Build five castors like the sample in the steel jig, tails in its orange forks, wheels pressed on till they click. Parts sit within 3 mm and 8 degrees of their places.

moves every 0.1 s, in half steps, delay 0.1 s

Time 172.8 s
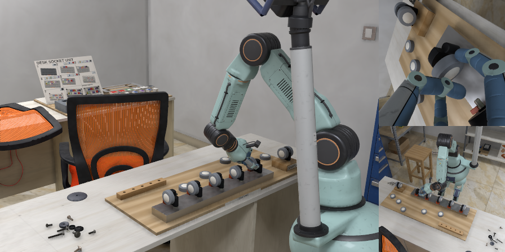C518 R566660652559560554455580460044t500524614i530512649m470514650e559544596

R501508502
R503514503499502503500
R504512505499504503500
R504508505
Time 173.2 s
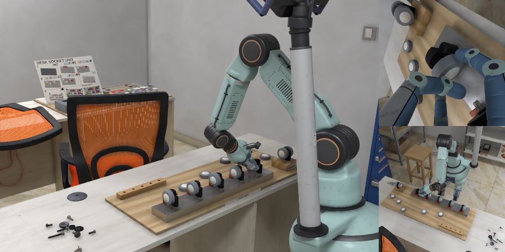C518 R566662652559561553454579461044t500524614i530512649m470514650e558545597

R504506505
R505502507
R507500506
R507500506
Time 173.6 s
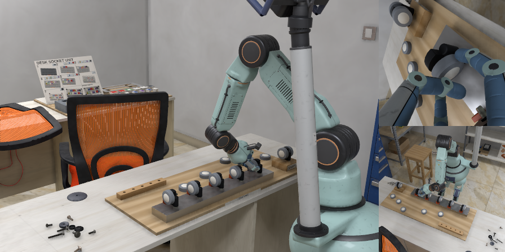C518 R567662654560561552453579461044t500524615i530512649m470514650e558546599

hold
R501500502
hold
hold
R503500503
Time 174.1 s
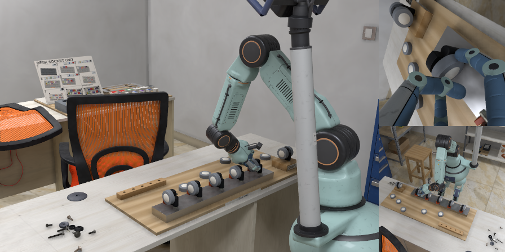C518 R568663654560561552453579461044t500524614i530512649m470514650e559546599

R507500506
R509500507
R509500507
R508500508
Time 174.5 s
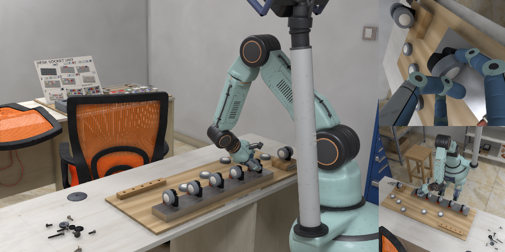C518 R569663655560561552453579461044t500524615i530512649m470514650e560546600

R508500508
R503502503
R497502497
R494502496499502498500
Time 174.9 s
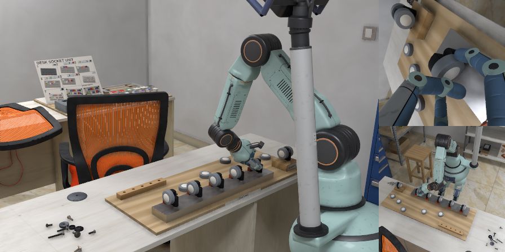C518 R570662656559561552453579461043t500524614i530511649m470514650e560545600

R493502494
R497500497
R503500501
hold
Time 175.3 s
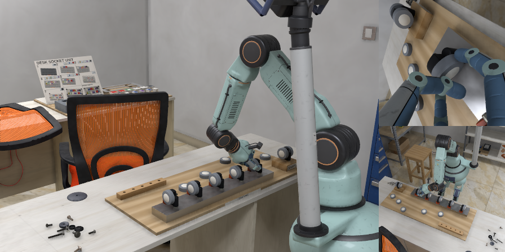C518 R569662655560561551453579461044t500524614i530511649m470514650e559546600

hold
hold
Ri509505500m491505500
Ri516509500m484509500
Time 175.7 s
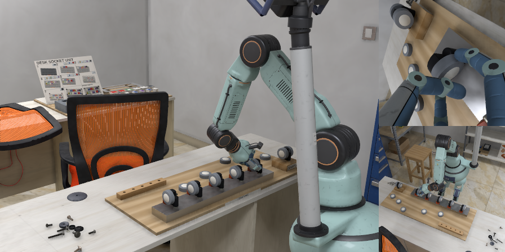C518 R569662655560561552453579461044t500524614i530511649m470514650e559546600

Ri516509500m484510500
Ri511508498m489507498
Ri500504498m500502498
Ri495502498m505499498
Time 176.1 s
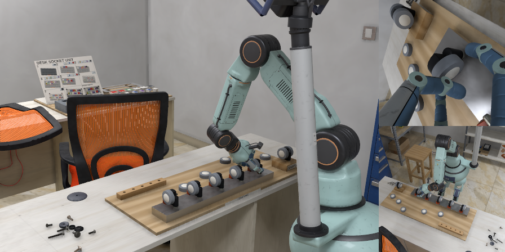C518 R569662655560561552453579461066t500524614i545520649m455523650e559546600

Rt500500498m506499498
hold
hold
R500494500
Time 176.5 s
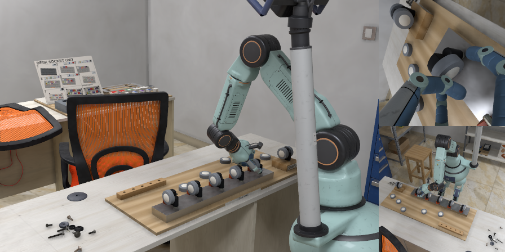C518 R569662655560561552453579461061t500524613i540522647m461522647e559546600

R500486500i499501499
R500476500t500500501
R501466502501500502500
R505458511497500508500
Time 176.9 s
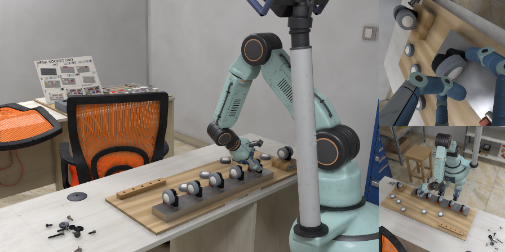C518 R569659655560561552453579461060t500524613i539522646m461522647e561544598

R510456522492504517500t500500498
R520464537485506531500t500500497
R528476553478508545500
R533486566473510553500
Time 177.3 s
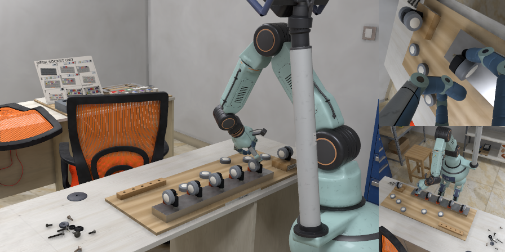C518 R571651659552572546442570457060t500524612i539523646m461523647e572535595

R537492575470512557500
R539494579473514558500
R540496583476514556500t500500501
R542498586478514555500
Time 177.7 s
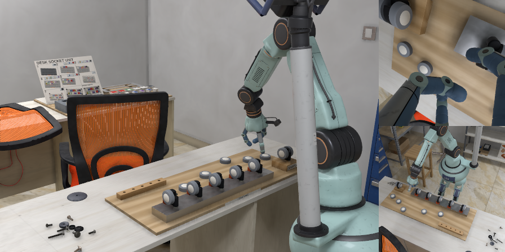C518 R578650674521595525417530453060t500524610i539523646m461523647e586531599

R542502591480516554500t500500502
R541510589481516552500
R538522582480514550500t500500502
R531538567480512544500t500500502
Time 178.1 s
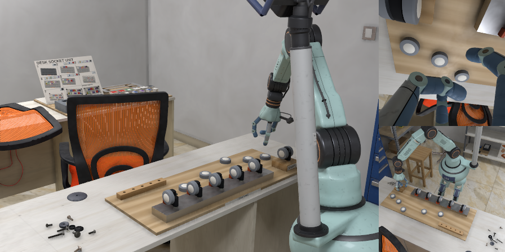C518 R587650694484598510408488463060t500524612i539523646m461523647e598541616

R529554557481510537500
R523564547481508532500
R518570542480506530500t500500498
R517566538483504527500
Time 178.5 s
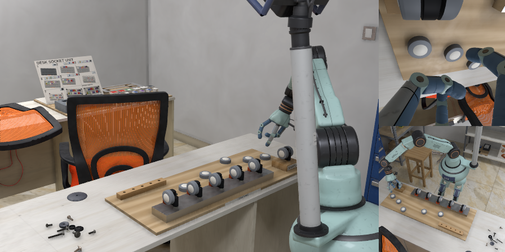C518 R593662708455589496414455475060t500524614i539523646m461523647e612568637

R516558532485504522500
R511542521489504516500
R506530515494504511500
R503516507498502505500t500500501
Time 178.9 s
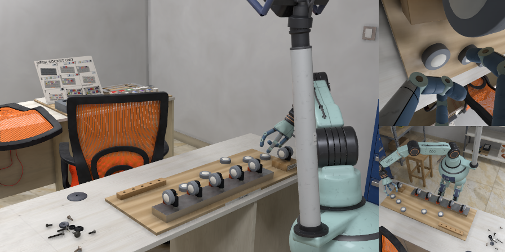C518 R596672714443581489421442482060t500524612i539523646m461523647e618585643

R501506502
Rt500500502
hold
hold
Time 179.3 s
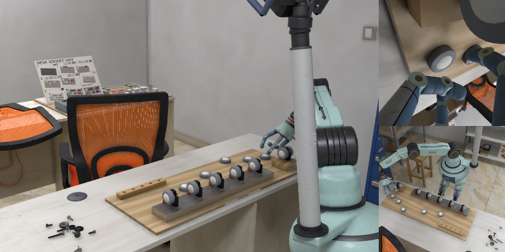C518 R596673715441580489422440483060t500524614i539523646m461523647e619589644

R498506501t500500498
R498512501
R498522501
R498530501
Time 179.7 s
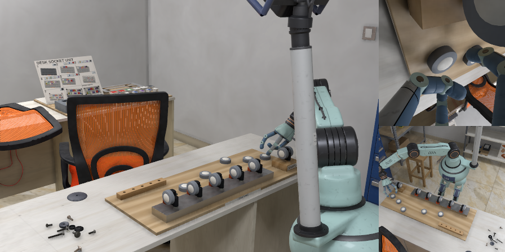C518 R596675715441580489422440483060t500524613i539523646m461523647e619590644

R498528501
R500520500t500500501
hold
R500502500t500500502
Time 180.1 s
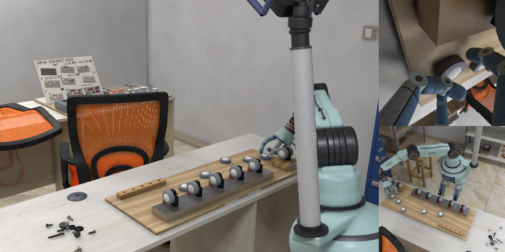C518 R596680715441580489422440483060t500524612i539523646m461523647e619594645

hold
hold
Rt500500498i497498500m503498500
Ri488493502m513492501
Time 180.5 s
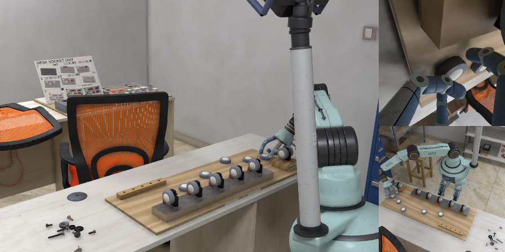C518 R596681715441580489422440483060t500524614i539523646m461523647e619594645

Ri488493501m513492501
Ri487492500m513492500
Ri486491498m515492498
Rt500500501i485492498m516492497
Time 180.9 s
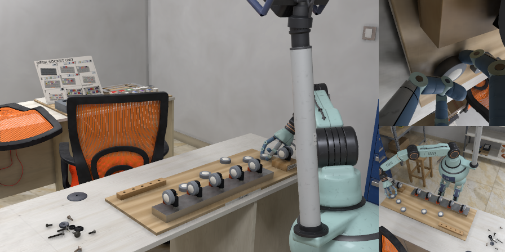C518 R596680715441580489422440483046t500524612i531517648m470516648e619594645

hold
Rt500499502i485494497m515494496
Rm515495496
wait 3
R502500499
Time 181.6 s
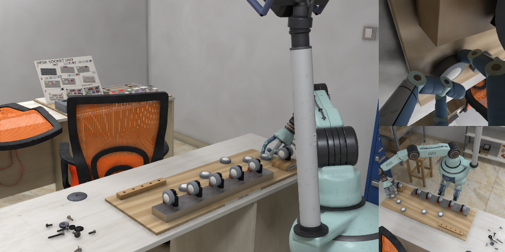C518 R596680715441580489422440483044t500524614i530516649m471515649e619594645

R502490499
R499472498496504500500
R498452495491508500500
R497432488488512497500
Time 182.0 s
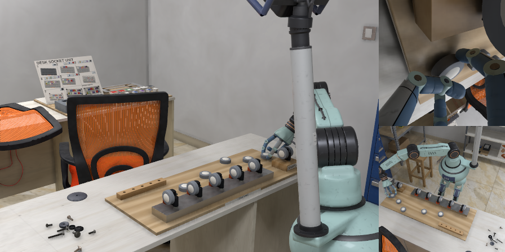C518 R596677715440580488422439485042t500523614i530512649m471512649e619592645

R495418483481518497500
R492414477474524496500
R491418475467530495500
R489436470462534493500
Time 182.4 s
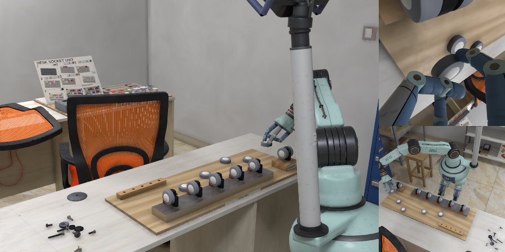C518 R595661711441579486420441504042t500523614i530512649m471512649e617579641

R488458464457538492500
R487478460452544490500
R486492458449546487500
R485498456446546486500
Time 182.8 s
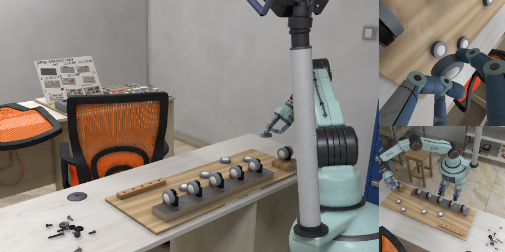C518 R592650703440577479424454545042t500524614i530512649m471512649e615570638

R484500454447546484500
R484500454446548482500
R484500454446546482500
R486502454446546480500
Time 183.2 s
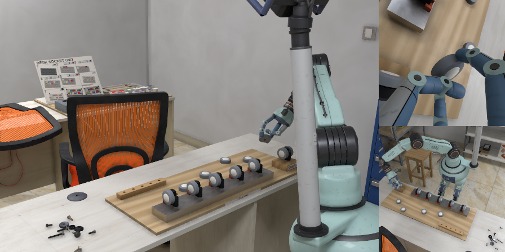C518 R589650693440574470444488582042t500523614i530512649m471512649e613565636

R487500455447544477500
R485500456447544477500
R484502454446544476500
R484500454445542474500
